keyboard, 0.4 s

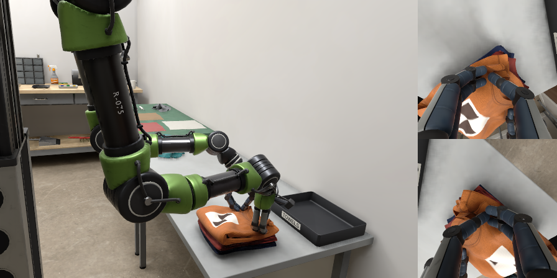R 186 509 859, 2 99 13, -44 13 -89, 0, tips 0 -5 143, 12 5 144, -12 6 144. L 132 508 982, 11 99 -7, 95 -13 -27, 1, tips 0 10 145, 12 -9 146, -12 -8 145. Base. Camera 1372, 1 27 96, 100 -5 0

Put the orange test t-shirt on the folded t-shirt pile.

R> d7 r16 w1 z4 thumb 0 -5 1 index 0 3 0 middle 0 3 1 L> d6 r16 w4 z16 thumb 0 6 1 index 0 -4 1 middle 0 -5 1
